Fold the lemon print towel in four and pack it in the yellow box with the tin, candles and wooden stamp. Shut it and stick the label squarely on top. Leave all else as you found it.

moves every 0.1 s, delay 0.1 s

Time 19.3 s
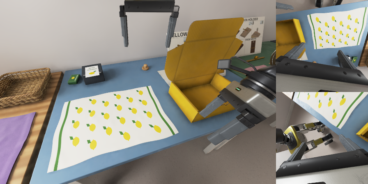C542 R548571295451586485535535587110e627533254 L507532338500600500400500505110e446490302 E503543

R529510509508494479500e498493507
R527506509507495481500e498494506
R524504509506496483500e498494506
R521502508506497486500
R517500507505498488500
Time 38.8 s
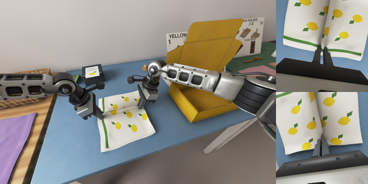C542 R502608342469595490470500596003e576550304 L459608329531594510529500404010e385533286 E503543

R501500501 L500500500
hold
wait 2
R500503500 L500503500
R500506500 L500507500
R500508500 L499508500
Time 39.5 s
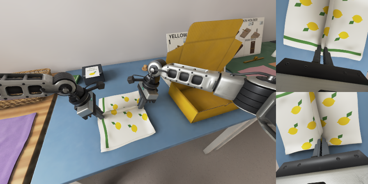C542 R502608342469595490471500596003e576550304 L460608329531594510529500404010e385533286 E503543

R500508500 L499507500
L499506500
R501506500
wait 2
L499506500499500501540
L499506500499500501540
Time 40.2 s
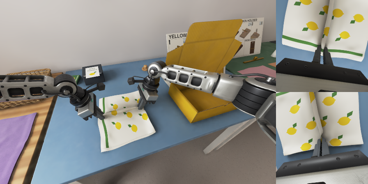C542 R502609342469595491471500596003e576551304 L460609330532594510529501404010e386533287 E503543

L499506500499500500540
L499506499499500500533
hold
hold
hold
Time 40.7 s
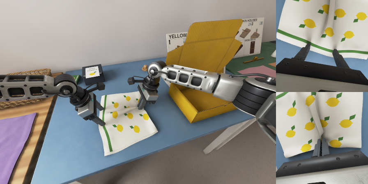C542 R502609342469595490470500596003e576551304 L459609330532594510529501404076e386533287 E503543

hold
L499502499499500501494
L499498500
L500498502
L501500503
L501505503
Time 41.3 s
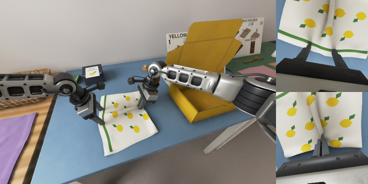C542 R502609342469595490470500596003e576550304 L459609330531595509529500404070e386533287 E503543

L500507503
L500506501
hold
hold
L500506501500500500495
hold
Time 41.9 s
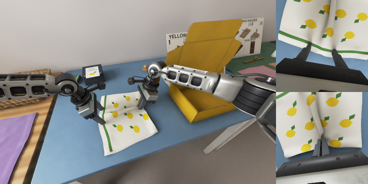C542 R502609342469595491471500596003e576551304 L460609331531595510529500404070e386534287 E503543

L499506500499500500495
hold
L499506500499500500495
hold
L499506499499500501495
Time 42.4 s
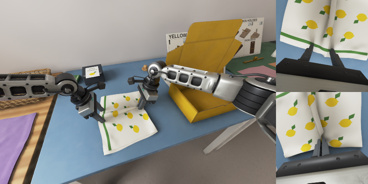C542 R502609342469595491471500596003e576551304 L460609331532594510529500404055e386534287 E503543

hold
L500506499499500500495
hold
L499506499499500500495
hold
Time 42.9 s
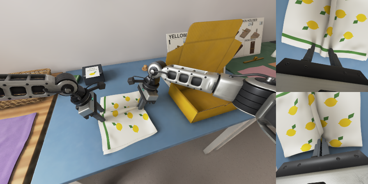C542 R502609342469595491471500596003e576551304 L460609331532594510529500404041e386534287 E503543

L499507499499500501495
hold
L499506499499499500495
hold
L499507499499500501495
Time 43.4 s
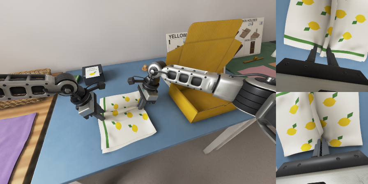C542 R502609342469595491471500596003e576551304 L460609331532594510529501404031e386534287 E503543

hold
L499506499499500501495
L499506499499500500500
L499506499499500500495
hold
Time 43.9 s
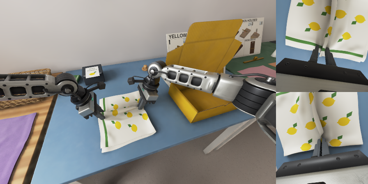C542 R502609342469595491471500596003e576551304 L460609331532594510529501404017e386534287 E503543

L499507499499500501495
hold
L499506499499500500497
hold
L499507498499500501497
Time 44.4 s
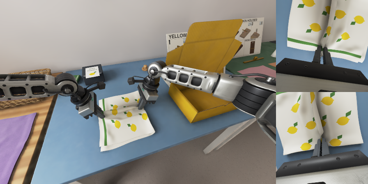C542 R502609342469595491471500596003e576551304 L460609331532594511529501404010e386534287 E503543

hold
L499506498498500500497
L499506498498500500500
hold
hold
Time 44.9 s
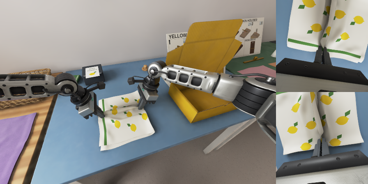C542 R502609342469595491471500596003e576551304 L460609331532594510529501404004e386534287 E503543

R500504500 L499504499
R500502500 L499502499
R500499500 L499500499
R500497500e501494501 L500497499
R500493500 L500493499500500501500
R500488500501500499500 L500488499
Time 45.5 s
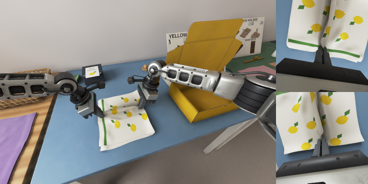C542 R502608342470595490471500596003e576549304 L460608330531595509529500404004e386533287 E503543

R500482499502500498500 L500482499500500502500e501489500
R500475500502500497500 L500475499500500504500
R500468500502500496500 L500468499500500505500
R500463500503500495500 L500463499499500506500
R500461499503500495500 L500461499499500506500
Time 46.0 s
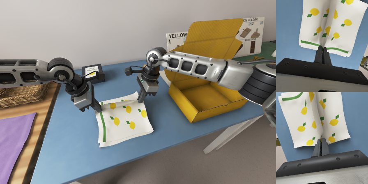C542 R502595342474596494471498596003e576542305 L459595330525596510529502404004e386528286 E503543

R500462499503500495500 L501462498500501506500
R502464496503501496500 L504463496500502505500
R506464492503503496500 L507463494500503505500e507480504
R512466486503505497500 L511466491501504504500e509478504
R517468480503507498500 L515469489502506503500e509483505
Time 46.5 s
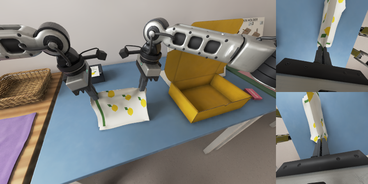C542 R504575339482598500473495596003e576530306 L461575328516598510526505404004e389519288 E503543

R521472473503509499500 L519473487502508502500e510486506
R523475469502510500500 L522475485503510501500e511485506
R525477468502510500500 L523476484503511500500
R526477468502510500500 L523477484503511500500
R525478468502510500500 L523478485502510500500
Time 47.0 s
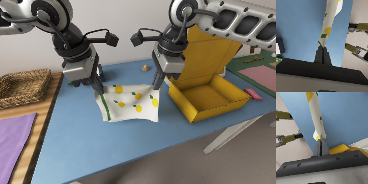C542 R516560324484598509490489599003e590522299 L472560320515598512510511401004e394510291 E503543

R524479470502510500500 L522478485502510500500
R520482475502508500500 L519482487502508500500
R515487481501506500500 L514487490502506500500
R508493490500504500500 L507493496
L502498499
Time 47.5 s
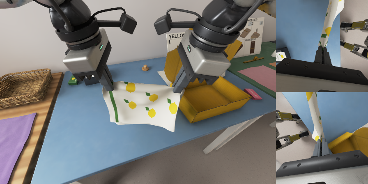C542 R526551311485598515505485599003e602516290 L482551313516598514495515401004e401503294 E503543

R500500500
L500500500500501500500
L500500500
hold
hold
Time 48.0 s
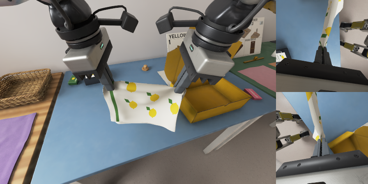C542 R526551311485598515505486599003e603516289 L482551313517598514494515401004e402503294 E503543

hold
hold
B498500498
B490500493
B479500484
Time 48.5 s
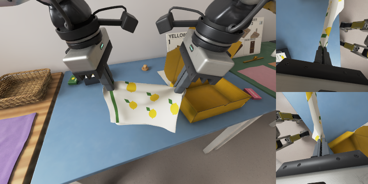C543 R526551311485598515505486599003e603516290 L482551313517598513494514401004e402503294 E503543

R500499498501500500500 B467501474
B457501466
B449502460
B442502454
R501500499 B437503450
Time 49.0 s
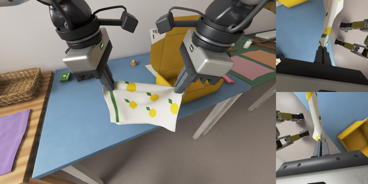C543 R526551311485598515505486599003e602516294 L482551313517598513494514401004e401503295 E503543

L501500499 B435503448
B434503448
B436503449
B440503452
B446503457
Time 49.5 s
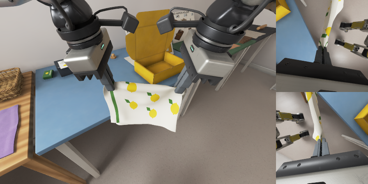C542 R527551311485598515505485599003e602516294 L482551313516598514494515401004e401503296 E503543

R499500501 L499500501 B454502463
B463501471
B473500479
B484500488
L499500501 B496500495
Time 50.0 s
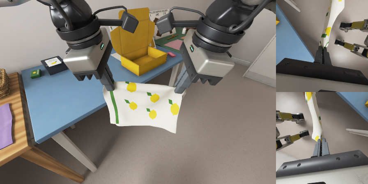C542 R527551311485598516505485599003e603516291 L482551313517598514494515401004e402503295 E503543

R499501502 B508500497
B519500494
B528500489
B537499486
L500501501 B545499483
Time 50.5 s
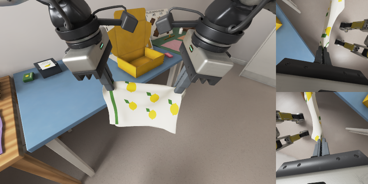C542 R526551311485598515505485599003e603516288 L482551313517598514494515401004e401503291 E503543

B552499480
B558499477
R501500500 B564499475
B567498474
B568498474
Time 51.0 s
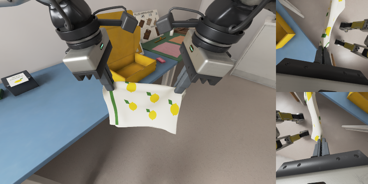C542 R527551311485598515505485599003e602516287 L482551313517598514494515401004e401503289 E503543

B568498474
B566499475
B563499476
B559499478
B553499480
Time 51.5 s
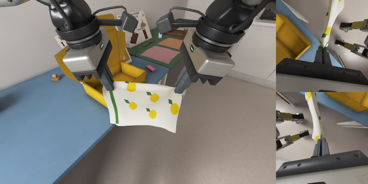C542 R527551311485598515505485599003e602516287 L482551313517598513494515401004e401503290 E503543

B545499483
B536499486
B527500489
B518500493
hold
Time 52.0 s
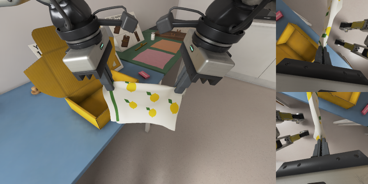C543 R526551311485598515505486599003e603516288 L482551313517598513494514401004e401503292 E503543

B503500506
B503500519
R499500501 B507500534
B510501547
R499500500 L499500500 B512501558
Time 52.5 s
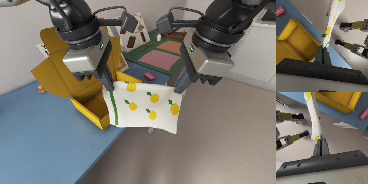C542 R526551311485598515505485599003e604516287 L482551313517598514494515401004e403503295 E503543

R498500500 B513501566
B515501571
B515501573
L499500500500499500500 B514500572
B513500567
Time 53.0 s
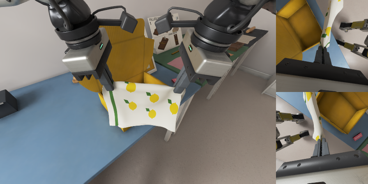C543 R526551311485598515505486599003e604516286 L482551313517598513494515401004e403503295 E503543

B512501560
B510501550
L500500500 B508500537
R501500499 L501500500 B505500523
L502500500500500501500
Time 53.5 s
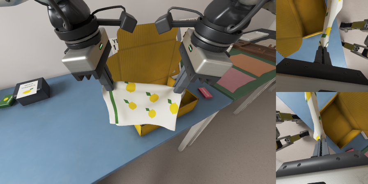C542 R526551311485598515505485599003e603516288 L482551313517598514495515401004e402503294 E503543

R501500500 L501500500
hold
hold
R500500500
hold
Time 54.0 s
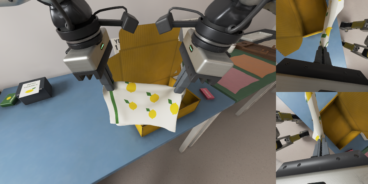C542 R526551311485598515505485599003e603516289 L482551313516598514495515401004e402503294 E503543

hold
hold
hold
hold
hold
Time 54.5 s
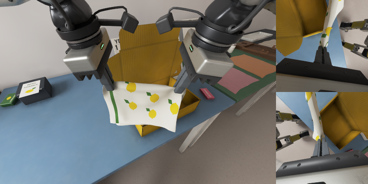C542 R526551311485598515505485599003e603516289 L482551313516598514495515401004e402503294 E503543

hold
hold
R507500512501495500500 L509500505501495500500
R514500525501490500500 L518500510501490500500
R521500535501486501500 L526500515501486500500
R524500541502484501500 L529500518502484500500
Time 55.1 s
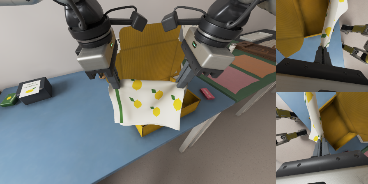C542 R530551318484598515496485599003e604518288 L487551316514598516504515401004e406501296 E503543

R526499544503483501500 L531500518503483500500
R526500545503482500500 L531500519503483500500
R524501546504482500500 L527501520504484501500
R519505548505484501500 L522504523505485501500
R508511549508487503500 L513511530508487502500e526496504
